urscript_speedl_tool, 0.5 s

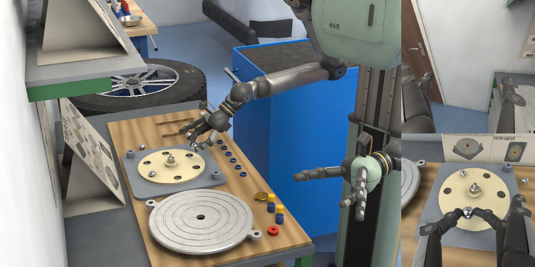R -46 816 1537, -69 67 -29, -42 -4 91, 20, tips 0 -20 144, 23 88 141, 0 17 145, -23 85 142. L 238 608 925, -88 7 -47, -46 11 88, 126, tips 0 76 145, 23 -102 129, 0 -74 147, -23 -102 129. Base. Camera 916, -2 45 89, 100 4 0

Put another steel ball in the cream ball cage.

speedl(in_tool([0.139, 0.095, 0.144, -0.23, 0.04, 0.19]), a=5) # right
rq_move(245) # right
set_thumb([0.000, 0.000, 0.000]) # right
set_index([0.000, 0.000, 0.000]) # right
set_middle([0.000, 0.000, 0.000]) # right
set_ring([0.000, 0.000, 0.000]) # right
speedl(in_tool([0.000, 0.000, 0.001, 0.00, 0.00, 0.00]), a=5) # left
rq_move(0) # left
set_thumb([0.000, 0.000, 0.000]) # left
set_index([0.000, 0.000, 0.000]) # left
set_middle([0.000, 0.000, 0.000]) # left
set_ring([0.000, 0.000, 0.000]) # left
set_base([0.000, 0.000, 0.000])
